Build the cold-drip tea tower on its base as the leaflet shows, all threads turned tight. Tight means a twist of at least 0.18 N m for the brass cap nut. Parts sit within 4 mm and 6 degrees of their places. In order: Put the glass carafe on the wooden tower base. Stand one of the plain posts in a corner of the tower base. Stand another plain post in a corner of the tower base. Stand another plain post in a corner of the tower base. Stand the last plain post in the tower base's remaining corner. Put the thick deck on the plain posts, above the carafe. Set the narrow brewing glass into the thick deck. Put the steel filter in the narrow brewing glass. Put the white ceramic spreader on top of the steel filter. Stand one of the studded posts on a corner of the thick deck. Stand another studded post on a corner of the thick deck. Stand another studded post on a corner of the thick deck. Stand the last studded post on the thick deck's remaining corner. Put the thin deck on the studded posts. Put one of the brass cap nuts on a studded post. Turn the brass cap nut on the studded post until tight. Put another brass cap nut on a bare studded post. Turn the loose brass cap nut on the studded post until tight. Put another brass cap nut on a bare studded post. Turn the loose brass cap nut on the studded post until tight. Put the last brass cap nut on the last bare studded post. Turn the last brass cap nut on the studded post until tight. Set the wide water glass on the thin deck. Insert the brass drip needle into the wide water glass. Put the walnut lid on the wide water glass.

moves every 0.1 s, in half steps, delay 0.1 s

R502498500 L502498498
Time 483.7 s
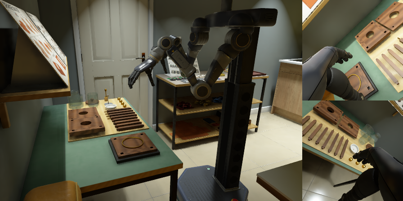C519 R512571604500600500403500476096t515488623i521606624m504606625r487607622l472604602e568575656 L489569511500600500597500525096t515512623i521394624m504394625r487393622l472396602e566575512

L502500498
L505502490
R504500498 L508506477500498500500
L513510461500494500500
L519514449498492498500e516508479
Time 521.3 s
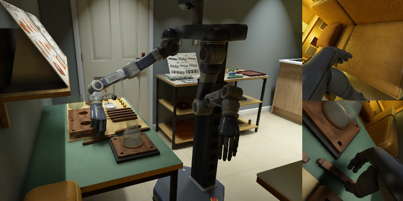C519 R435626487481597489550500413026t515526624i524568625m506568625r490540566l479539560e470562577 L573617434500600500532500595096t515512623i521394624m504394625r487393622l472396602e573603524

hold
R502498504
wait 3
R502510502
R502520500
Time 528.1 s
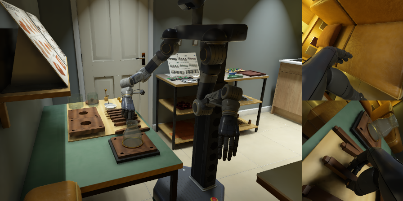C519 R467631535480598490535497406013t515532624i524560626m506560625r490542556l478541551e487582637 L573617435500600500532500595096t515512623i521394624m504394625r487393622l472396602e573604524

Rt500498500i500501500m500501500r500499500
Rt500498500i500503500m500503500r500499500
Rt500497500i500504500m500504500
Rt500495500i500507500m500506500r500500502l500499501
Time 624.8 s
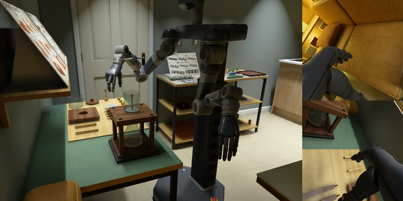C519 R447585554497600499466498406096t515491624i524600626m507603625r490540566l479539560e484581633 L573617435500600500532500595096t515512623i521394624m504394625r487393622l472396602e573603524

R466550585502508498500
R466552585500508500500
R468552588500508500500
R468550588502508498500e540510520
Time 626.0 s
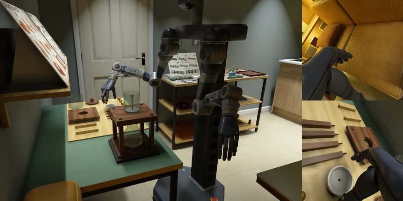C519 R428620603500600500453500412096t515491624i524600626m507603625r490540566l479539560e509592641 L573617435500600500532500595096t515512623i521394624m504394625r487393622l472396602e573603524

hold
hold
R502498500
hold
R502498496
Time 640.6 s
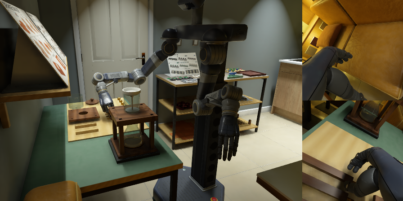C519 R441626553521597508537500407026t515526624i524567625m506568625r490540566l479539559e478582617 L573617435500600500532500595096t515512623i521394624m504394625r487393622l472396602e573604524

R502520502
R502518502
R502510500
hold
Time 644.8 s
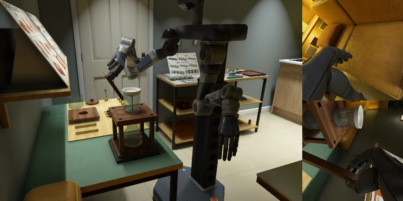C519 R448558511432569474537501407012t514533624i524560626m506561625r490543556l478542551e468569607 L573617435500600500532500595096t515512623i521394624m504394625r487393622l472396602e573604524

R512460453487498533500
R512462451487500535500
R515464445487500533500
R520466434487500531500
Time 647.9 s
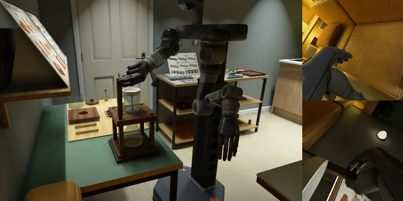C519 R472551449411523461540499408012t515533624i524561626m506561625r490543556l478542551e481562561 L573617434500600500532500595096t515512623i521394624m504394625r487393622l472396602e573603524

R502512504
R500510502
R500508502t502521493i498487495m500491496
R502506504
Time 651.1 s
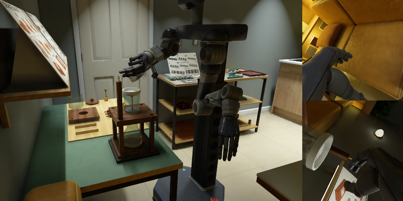C519 R470545475411524461540498408027t515526624i523568626m506568625r490540566l479540559e473569580 L573617434500600500532500595096t515512623i521394624m504394625r487393622l472396602e573604524

R467516599507500487500e485522583
R467530595510500479500e495524584
R466540591512502473500e501524578
R469546582513502469500
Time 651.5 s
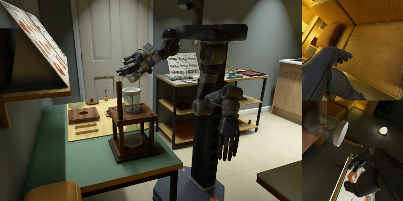C519 R464549493414535462540499408027t515526624i523568626m506568625r490540566l479540559e471572594 L573617434500600500532500595096t515512623i521394624m504394625r487393622l472396602e573604524

R472552572513502467500
R474554564515502465500
R477554558515500465500
R477554558515500465500
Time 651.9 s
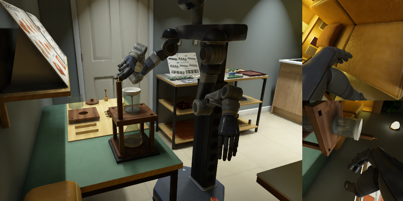C519 R458561510425558467539498408027t515526624i523568626m506568625r490540566l479540559e474578608 L573617435500600500532500595096t515512623i521394624m504394625r487393622l472396602e573604524

R475556558515502465500
R475556558515502467500
R477556558515500467500
R477556556515500465500
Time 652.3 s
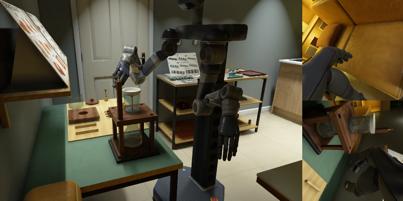C519 R453574522443578475538498407027t515526624i523568626m506568625r490540566l479540559e478581617 L573617435500600500532500595096t515512623i521394624m504394625r487393622l472396602e573604524

R475556556515502465500
R475556558515502467500
R475556556515500467500
R475556556515500467500e500494518
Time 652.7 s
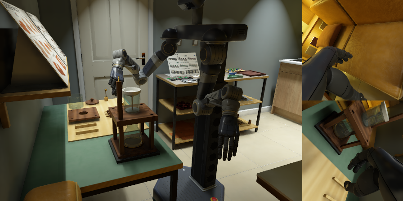C519 R448588535466593485537499407027t515526624i523568626m506568625r490540566l479540559e481583622 L573617435500600500532500595096t515512623i521394624m504394625r487393622l472396602e573604524

R475558556515500467500
R475558556515500467500
R475558556515500467500
R475558556515500467500
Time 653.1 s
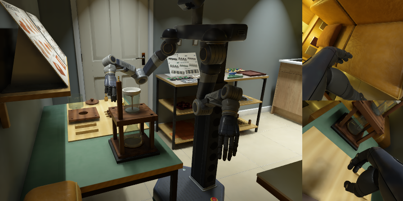C519 R443603550494600497537499407027t515526624i523568626m506568625r490540566l479540559e481582625 L573617435500600500532500595096t515512623i521394624m504394625r487393622l472396602e573604524

R475560554515502467500
R480564548512502473500
R485564537510500479500
R492554521505500488500
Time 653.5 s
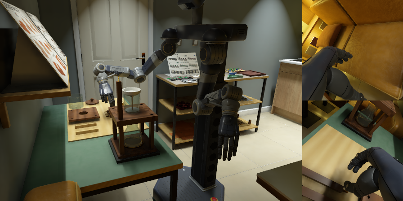C519 R439615560515599505536500407027t515526624i523568626m506568625r490540566l479540559e479580624 L573617435500600500532500595096t515512623i521394624m504394625r487393622l472396602e573604524

R497540510502500496500
R502522504
hold
hold
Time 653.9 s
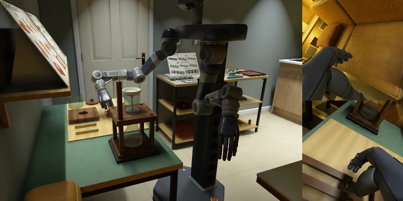C519 R438624563521597508536500407027t515526624i523568626m506568625r490540566l479540559e478580622 L573617435500600500532500595096t515512623i521394624m504394625r487393622l472396602e573604524

hold
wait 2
R502498498
R502498496
hold
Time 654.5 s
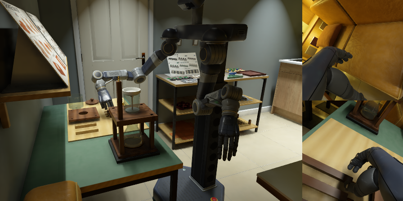C519 R438624563521597508536500407027t515526624i523568626m506568625r490540566l479540559e478580622 L573617435500600500532500595096t515512623i521394624m504394625r487393622l472396602e573604524

hold
hold
R502510502
R504522502
R504524500e500500500
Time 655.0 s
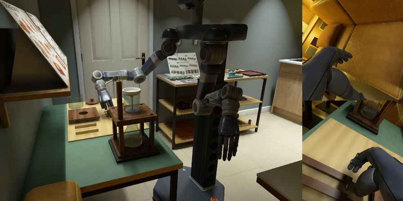C519 R438625563521598508536500407027t515526624i523568626m506568625r490540566l479540559e478580622 L573617435500600500532500595096t515512623i521394624m504394625r487393622l472396602e573603524

R502522500
R500520502
R502518500
R502510500
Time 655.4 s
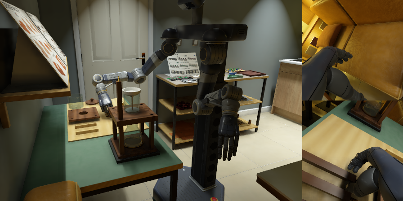C519 R438631563521597508536500407027t515526624i523568626m506568625r490540566l479540559e479581622 L573617435500600500532500595096t515512623i521394624m504394625r487393622l472396602e573603524

hold
hold
hold
Rt500505500i500494500m500496500
R502498500
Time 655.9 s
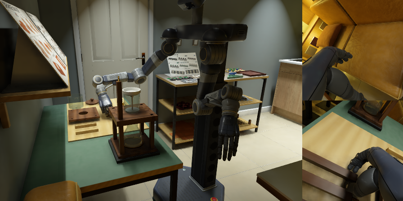C519 R438632563521598508536500407026t515526624i523568626m506568625r490540566l479540559e479581622 L573617435500600500532500595096t515512623i521394624m504394625r487393622l472396602e573603524

Rt500505500i500494500m500496500
Rt500504500i500494500m500495500
Rt499500500i500493500
Ri500499499m500495500
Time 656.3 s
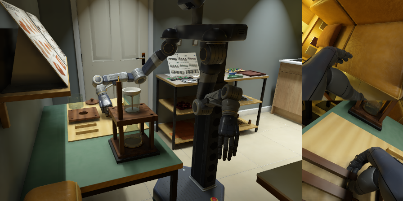C519 R438632563521598508536500407015t515530625i524560627m506562625r490540566l479540559e479581622 L573617435500600500532500595096t515512623i521394624m504394625r487393622l472396602e573603524

Rt500500499m500495500
Rm500498500
Rt501511497i499492498m500497498r500500499
Rt502519495i498489498m499494497r500500497l500500498
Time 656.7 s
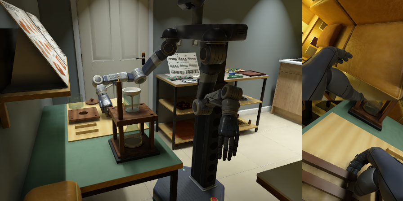C519 R438632563521598508536500407016t515529624i524560625m506559626r490540566l479540559e479581622 L573617435500600500532500595096t515512623i521394624m504394625r487393622l472396602e573603524

Rt502524492i498487496m499491495
Rr500500497l500500497
Ri498487495r500500497
Rr500500497l501501498
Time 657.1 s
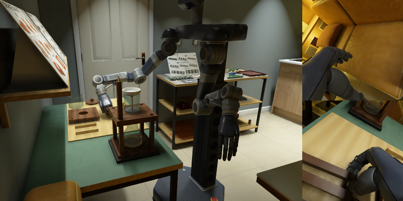C519 R438632563521597508536500407012t514531624i524558626m506559625r490540563l479540556e479581622 L573617435500600500532500595096t515512623i521394624m504394625r487393622l472396602e573603524

Rr500500497l501501498
hold
Rr500500497l500500498
R502488500
R502468500r499501498l500500498
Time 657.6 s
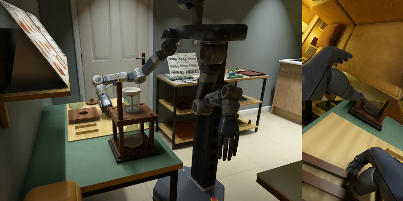C519 R438632563521597508536500407012t514531624i524558626m506559625r491540559l479541554e479581622 L573617435500600500532500595096t515512623i521394624m504394625r487393622l472396602e573603524

R502446496500500502500
R505430488497500508500
R510420477495500516500r500501499l500501499
R515416463490500523500e503498512
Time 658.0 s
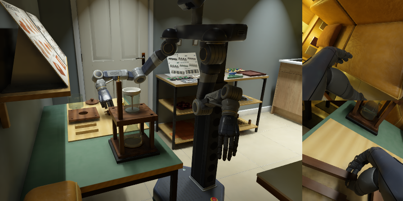C519 R438621562518598507536500407012t514531624i524558626m506559625r490541557l479541552e479580623 L573617435500600500532500595096t515512623i521394624m504394625r487393622l472396602e573603524

R518414451487500531500e501500510
R521414448487500533500r500502499e500500504
R521414448487500533500
R519416447487500533500
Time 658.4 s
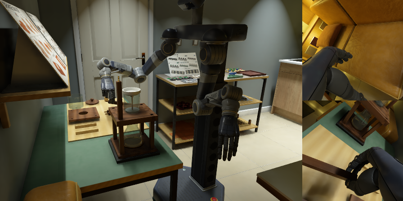C519 R441603551496600499536500407012t514531624i524558626m506559625r490542556l478542551e479580625 L573617435500600500532500595096t515512623i521394624m504394625r487393622l472396602e573604524

R519416447485500533500
R519416447485500533500
R519420449487500533500
R519424449487500533500
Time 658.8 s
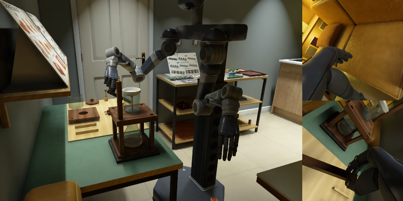C519 R443584539471595489536500407012t514531624i524558626m506559625r490543556l478542551e476578623 L573617435500600500532500595096t515512623i521394624m504394625r487393622l472396602e573604524

R519428447485498535500e478476482
R519434447485498535500
R519440447487500533500
R519444447487500533500t504522493i497486495
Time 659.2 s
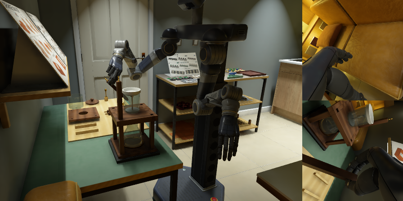C519 R446568527447582479537500407012t514531624i524558626m506559625r490543556l478542551e471573618 L573617435500600500532500595096t515512623i521394624m504394625r487393622l472396602e573604524

R519448449485500535500
R519452449485500535500
R517456449487500533500
R517460447487500533500
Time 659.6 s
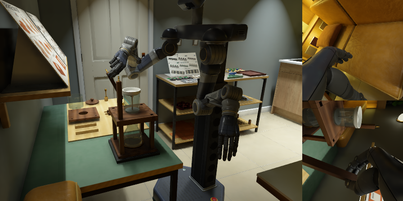C519 R449554513426561471536500407012t515531625i524557626m506559625r490543556l478542551e467569609 L573617435500600500532500595096t515512623i521394624m504394625r487393622l472396602e573604524

R517464445485500535500
R519468441485500535500
R522474438487500531500
R524484432490500527500
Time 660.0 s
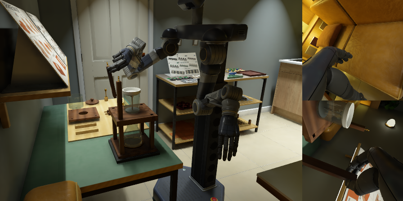C519 R452547502415540467536500407012t515531625i524557626m506559625r490543556l478542551e467568602 L573617435500600500532500595096t515512623i521394624m504394625r487393622l472396602e573604524

R526498432492498521500
R526510438495498514500
R521514450495500508500i497486494m500492497
R517514461
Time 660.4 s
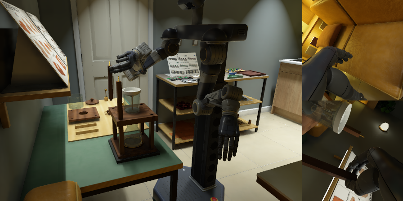C519 R456545487410525465536500407012t515531625i524557626m506559625r490543556l478542551e469569591 L573617434500600500532500595096t515512623i521394624m504394625r487393622l472396602e573604524

R512512477500500502500
R507506493
R502500502
hold
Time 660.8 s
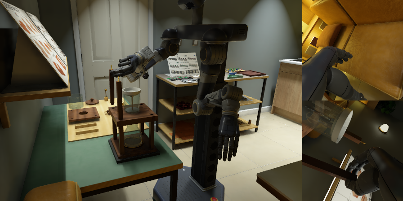C519 R459548480409523465536500407012t515531625i524557626m506559625r490543556l478542551e471570586 L573617434500600500532500595096t515512623i521394624m504394625r487393622l472396602e573604524

hold
hold
hold
R500498504e495496506
Re495496506
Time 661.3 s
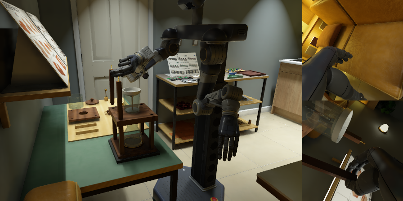C519 R459548481409523465536500407012t515530625i524557626m506559625r490543556l478542551e471570586 L573617434500600500532500595096t515512623i521394624m504394625r487393622l472396602e573604524

R502498504
hold
hold
R502500502494498497500
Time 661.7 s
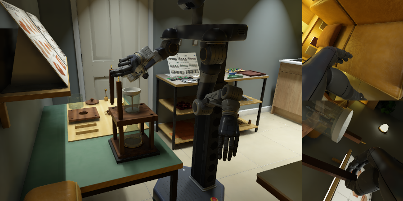C519 R459548481409523465536500407012t515530625i524557626m506559625r490543556l478542551e471569586 L573617434500600500532500595096t515512623i521394624m504394625r487393622l472396602e573603524

R502500502490498495500
R502500502492498495500
R502500502492498495500
hold
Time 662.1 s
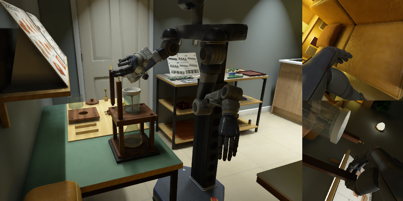C519 R459548481410524462537494407012t514530625i524557626m506559625r490543556l478542551e472571587 L573617434500600500532500595096t515512623i521394624m504394625r487393622l472396602e573603524

hold
hold
R504508502
R504516502
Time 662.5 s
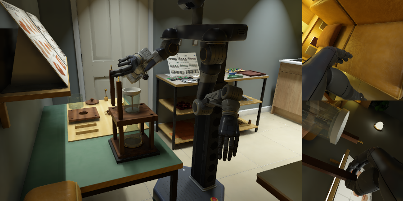C519 R459548481411524462537492408012t514530625i524557626m506559625r490543556l478542551e472572588 L573617434500600500532500595096t515512623i521394624m504394625r487393622l472396602e573603524

R502516502
R500516502
R500514502
R502512504
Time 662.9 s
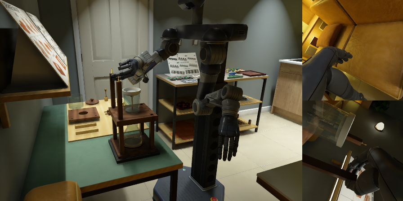C519 R459552480411524462538492408012t515530625i524557626m506559625r490543556l478542551e474575589 L573617434500600500532500595096t515512623i521394624m504394625r487393622l472396602e573603524

R502508504
R502502502
hold
Rt505522493i497485494m499493497
Rt504517495i498489496m500495498
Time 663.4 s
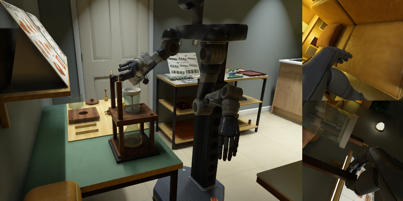C519 R459554481411524462537492408013t514530625i524557626m506559625r490543556l478542551e475576590 L573617434500600500532500595096t515512623i521394624m504394625r487393622l472396602e573603524

Rt501506499i499496499m500498500
Rt500499500i500501500m500501500
Rt500498500i500502500m500502500
Rt500497500i500503500m500503500
Rt500497500i500504500m500504500
Rt501495500i500509500m500507500r500498504l501498502
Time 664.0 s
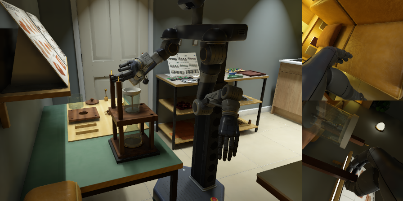C519 R459554480411524462537492408019t514527625i524560626m506562625r490543556l478542551e475576590 L573617434500600500532500595096t515512623i521394624m504394625r487393622l472396602e573603524

Rt501498500r500499504l501498505
Rr500498507l500499504
Rl500499503
Rt500501500r500500503
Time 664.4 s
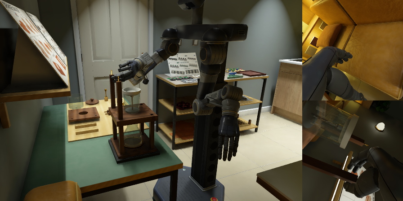C519 R459554480411524462537492408029t515524625i524568626m506568625r490541562l479540555e475576590 L573617434500600500532500595096t515512623i521394624m504394625r487393622l472396602e573603524

Rr500500502l500500502
Rr500500502l500500502
hold
Rr500500501l500500502
Rr500500501
hold
R504496504i500499500
R513484507l501500500
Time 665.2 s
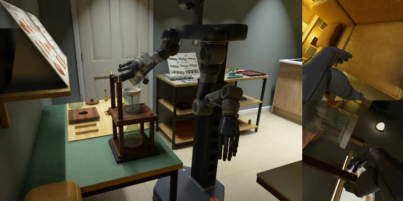C519 R459554480411524462537492408028t515525625i524568626m506568625r490540566l478539559e475576590 L573617434500600500532500595096t515512623i521394624m504394625r487393622l472396602e573603524

R523470516
R523462536
R515462558500500498500
R497478580503500492500t500501500e488500549
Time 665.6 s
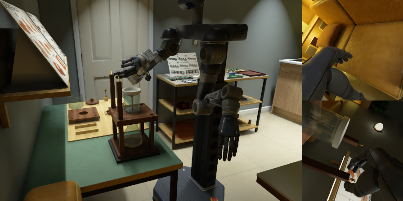C519 R463549484411524462538492408028t515525625i524568626m506568625r490540566l479539559e474574590 L573617434500600500532500595096t515512623i521394624m504394625r487393622l472396602e573603524

R480502595505500486500e491506574
R472526594510500479500
R470540588513500471500
R473548578515500467500
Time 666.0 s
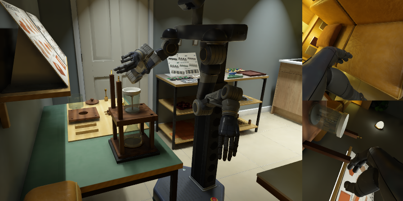C519 R460549503414534462537492408027t515526625i524568626m506568625r490540566l479539559e472576604 L573617435500600500532500595096t515512623i521394624m504394625r487393622l472396602e573604524

R476552568517500465500
R476554562517498465500
R475556560515498467500
R475556558515500467500
